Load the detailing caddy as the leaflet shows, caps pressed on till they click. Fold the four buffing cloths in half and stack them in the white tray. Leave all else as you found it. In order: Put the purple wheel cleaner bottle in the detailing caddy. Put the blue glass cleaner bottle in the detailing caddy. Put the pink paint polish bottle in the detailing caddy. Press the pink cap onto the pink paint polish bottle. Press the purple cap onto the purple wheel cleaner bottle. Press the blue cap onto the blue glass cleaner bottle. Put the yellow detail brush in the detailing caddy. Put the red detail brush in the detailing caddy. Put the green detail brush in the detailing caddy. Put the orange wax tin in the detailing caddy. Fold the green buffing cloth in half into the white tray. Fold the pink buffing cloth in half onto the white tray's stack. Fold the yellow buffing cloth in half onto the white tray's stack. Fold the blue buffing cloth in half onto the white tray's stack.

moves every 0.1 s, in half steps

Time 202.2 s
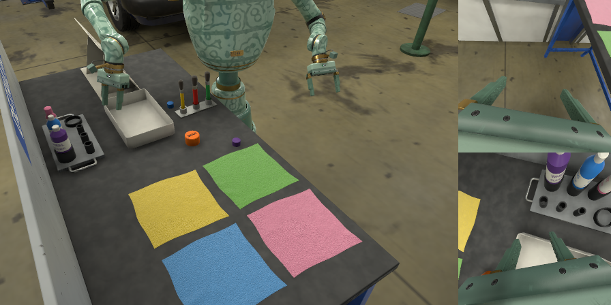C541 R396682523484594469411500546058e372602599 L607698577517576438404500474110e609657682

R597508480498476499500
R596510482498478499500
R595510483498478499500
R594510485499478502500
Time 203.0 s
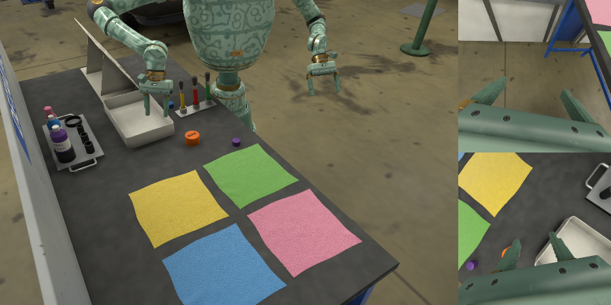C541 R438687517496593464401500513058e385611576 L607698577517576438404500474110e609657682

R595514493500478500500
R596516496498476499500
R594518498497476500500
R592522501498478499500
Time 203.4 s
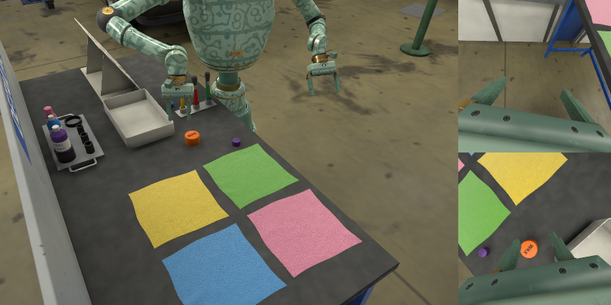C541 R459691515502593463400500496058e396617566 L607698577517576438404500473110e609657682

R594526505500478500500
R591530506500478500500
R590532507500478500500e563524469
R589536509500478500500e566524473
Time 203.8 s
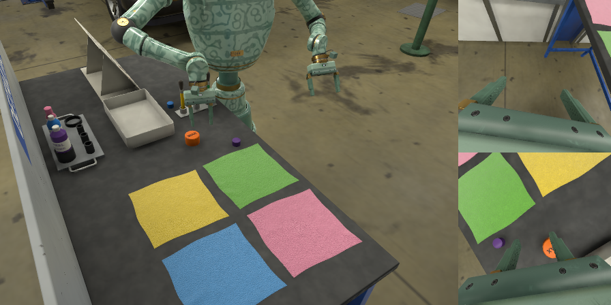C541 R480698517508593464402500479058e410623558 L607698577517576438404500473110e609657682

R586538509498480499500e567530478
R587542512498480499500
R583542514501480498500
R576538514500480500500
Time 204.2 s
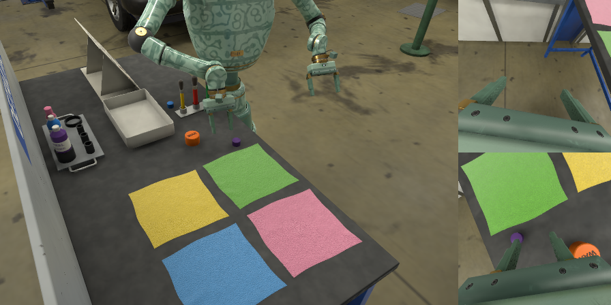C541 R498707519513593465407500464058e425630554 L607698577517576438404500473110e609657682

R562532512500484500500
R545524509498488499500
R531516507500492497500
R517508504
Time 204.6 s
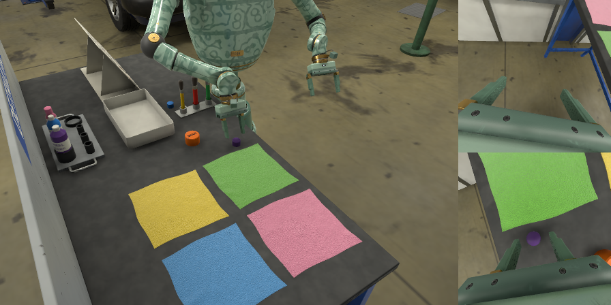C541 R509713521517593467411500455058e434635554 L607698577517576438404500474110e609657682

hold
R500500500500500500500
hold
hold
R500510500
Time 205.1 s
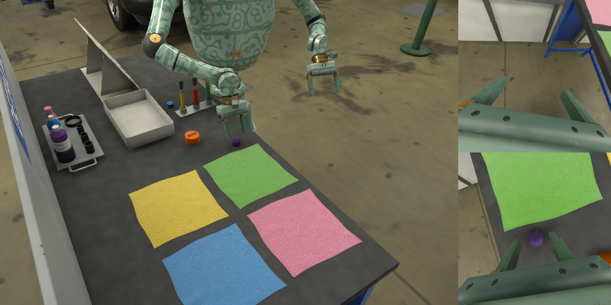C541 R510713521517593467411501455058e435635554 L607698577517576438404500474110e609657682

R498524499
R500528500499500502500
R500528500
R501528498
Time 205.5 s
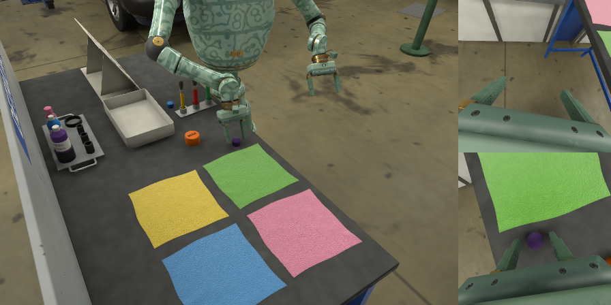C541 R510719521517593466411500455058e437638556 L607698577517576438404500474110e609657682

R500528500
R500516500e507502500
hold
hold
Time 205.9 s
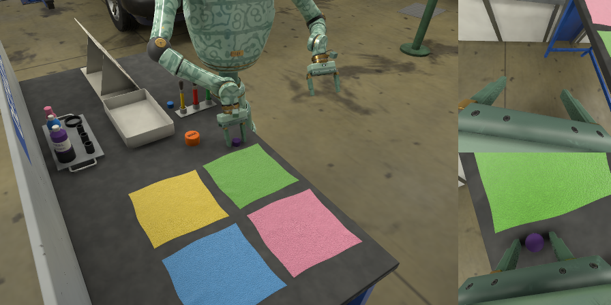C541 R510723521517593466411500455058e438639556 L607698577517576438404500474110e609657682

hold
R498498499500500500460
R500498500500500500460
R500500500500500500460
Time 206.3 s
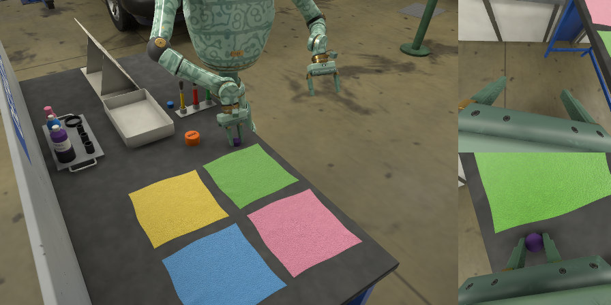C541 R510723521517593466411500455032e438639556 L607698577517576438404500474110e609657682

R499500502500500500490
R499500502500500500490
R500500500500500500490
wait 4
R498478499
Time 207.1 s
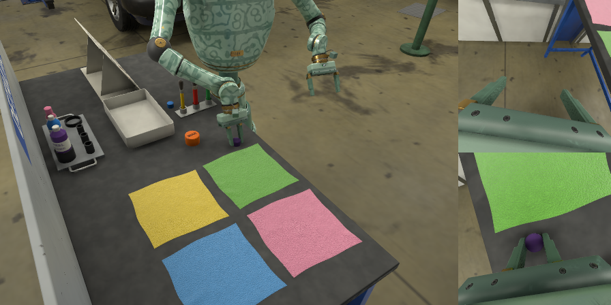C541 R510722521516593466411500455032e438639556 L607698577517576438404500474110e609657682

R494454498
R485434497500504500500
R476424496500510500500
R459428493502518501500
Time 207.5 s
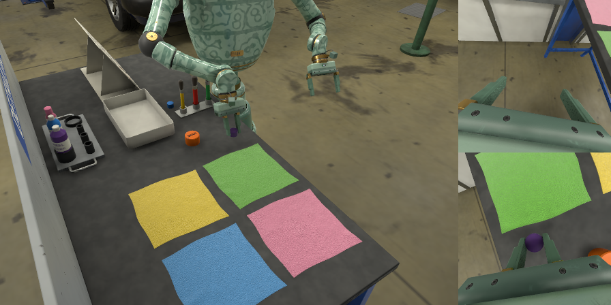C541 R506708520515593465408500460032e432633554 L607698577517576438404500474110e609657682

R440438487502526501500
R427448485500530500500e446462501
R420456485500530500500e442464506
R412462482500528500500e438468512
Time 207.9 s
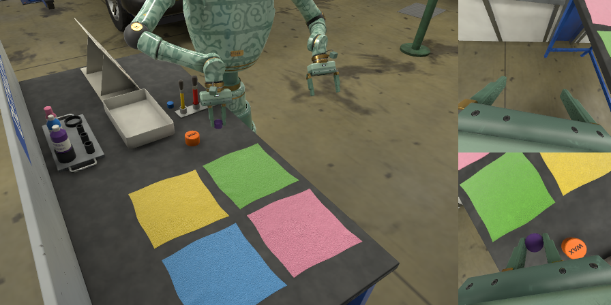C541 R490697517507593463402500480032e420625554 L607698577517576438404500474110e609657682

R411468484502526501500
R410470486502524501500
R410474486500522500500
R408476484500522500500
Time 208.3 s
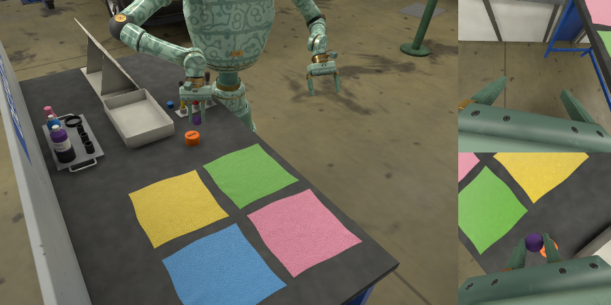C541 R470691513501593463400500498032e407620559 L607698577517576438404500474110e609657682

R408478484500522500500
R408480484500522500500
R410482486500522500500
R407482486500524500500
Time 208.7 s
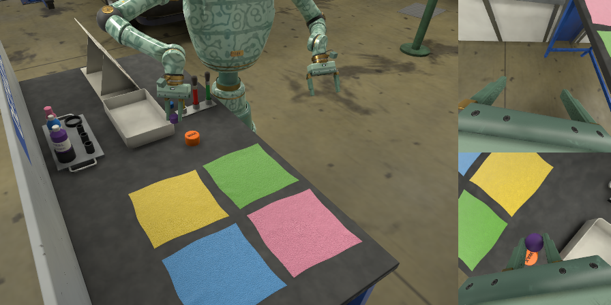C541 R450686509495593463401500515032e395615566 L607698577517576438404500474110e609657682

R408482489499524502500
R408484489500524503500
R406486490502522501500e469478530
R407486493500520500500e470478533
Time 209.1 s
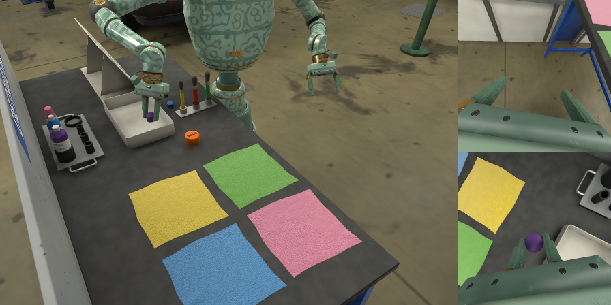C541 R430683507488593465405500532032e387611573 L607698577517576438404500474110e609657682

R407486496500520500500
R405486499500520500500
R407488500500520500500
R408488502500520500500
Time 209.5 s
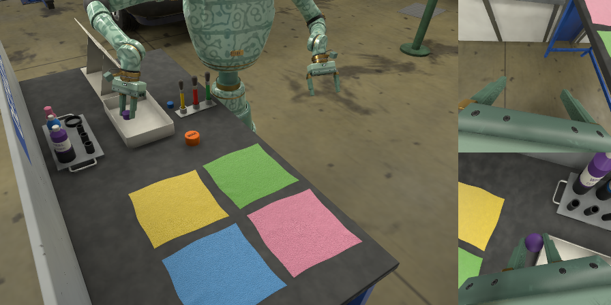C541 R409680507483593467411500546032e381608581 L607698577517576438404500474110e609657682

R406488502499520502500
R407490500499518502500
R405490499500518500500
R406492498500520500500
